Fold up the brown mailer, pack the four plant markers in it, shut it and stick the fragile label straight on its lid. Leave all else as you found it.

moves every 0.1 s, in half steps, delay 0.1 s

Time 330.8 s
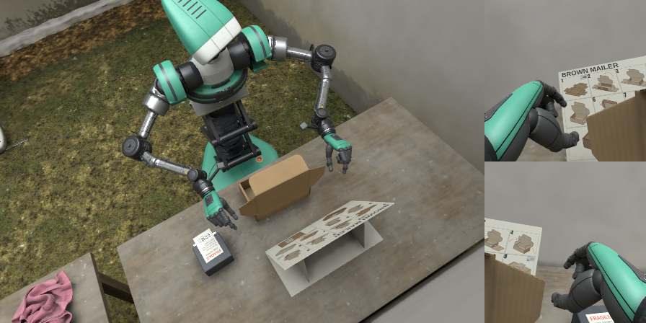C558 R456768354561565455504441420031t515515624i515579625m506543574r490540566l478539560e352762438 L554768402497565424440559554032t515486624i515421625m506456575r490460566l478461560e557752535

R513500505500502500500 L490500492
R524500507 L482500483
R526500509 L480500484
R518498508 L483498489
R513498512 L483498497
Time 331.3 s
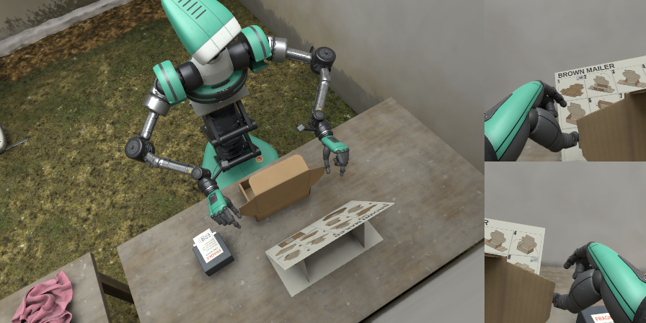C558 R460769355560566454503441419031t514515624i515579625m506543574r490540566l478539560e356764437 L550769399497566425440559554032t515486624i515421625m506456575r490460566l478461560e556753532

R509498514 L484498503
R505498522 L482500510
R500500529t504498500 L479500517t504501500
R498500537t506497500 L472500524
R500500547t508496500 L465498528t507503500
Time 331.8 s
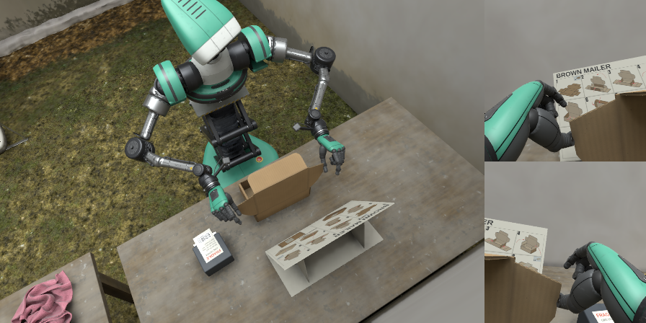C558 R460768360560566454503441420029t509517624i515579625m506543574r490540566l478539560e354765438 L546769402498566425440559554029t510483624i515421625m506456575r490460566l478461560e556753534

R504498556t510496501e485498507 L453498530t508504501
R511498563t512496501 L445498528t510504501
R526500562502500500500t511496501 L436498518t510504501
R534502554504498501500 L438500505503502503500
R531502532515490503500 L456502493510510510500
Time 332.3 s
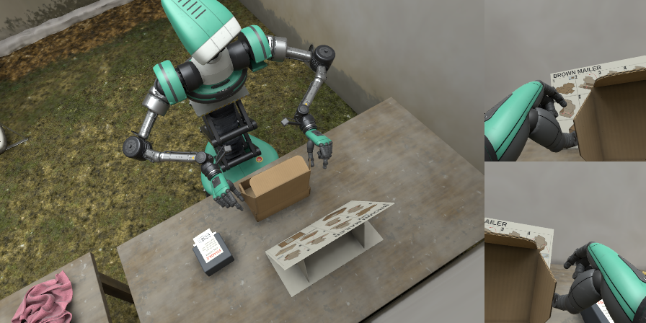C558 R464768374560566455504441419033t518513624i515579625m506543574r490540566l478539560e353766439 L534768408496566425440559555033t518487624i515421625m506456575r490460566l478461560e556754535

R522504508526480505500 L481504486518520519500
R517502494531474503500t502499500 L494504483523526522500t502501500
R517504492534472505500t501500500 L496504482523526524500
R517502492534472505500 L496504480523526524500t501500500
R517502492534472505500t500500501 L496504480525528523500
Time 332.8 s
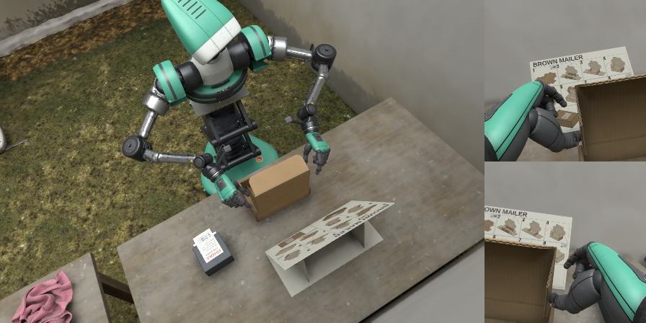C558 R469770374563576486524464410033t518513624i515579625m506543574r490540566l478539560e355759435 L530770405470576442445536575034t517487624i515421625m506456575r490460566l478461560e557748532

R517502494530468506500t500501500 L494502483525534521500t500499500
R520502498528460508500t500501500 L490502484524540517500e494480462
R520502500527456511500 L488502482524544515500t501499500e487498450
R523500501527456511500 L484502483524544515500t501498500
R523502503526456509500 L482502483524544515500
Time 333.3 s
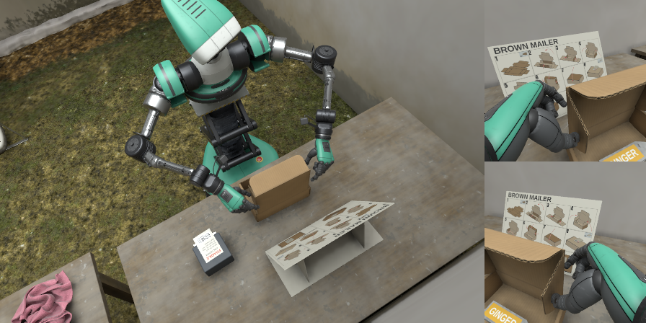C558 R473771375555579526555489417032t515514624i515579625m506543574r490540566l478539560e365753429 L527771401444579474471511595033t515486624i515421625m506456575r490460566l478461560e555745521

R522500508520458506500t502501500 L479502488519542512500
R503504532495472495500 L471506518494528499500
R482512559466488483500 L464512551466512483500
R470516568454498477500 L465516565452502476500
R474518561454500475500e406518541 L469516556452500478500t503499500
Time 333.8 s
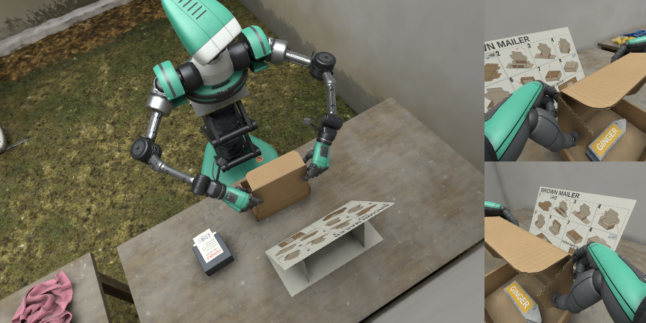C558 R473773383553580528570477432032t515514624i515579625m506543574r490540566l478539560e361757432 L520774407445580476492523597032t515485624i515421625m506456575r490460566l478461560e555749525

R481524545456500477500 L476524542455500479500
R484534538456500477500m501500500 L479532535457502479500e508510566
R485538536456500477500 L481536535457502479500e504510556
R485538536458500476500 L478538533455502479500t501500501i500501501
R487540534457498479500 L480540531455502479500t500500501e495510536
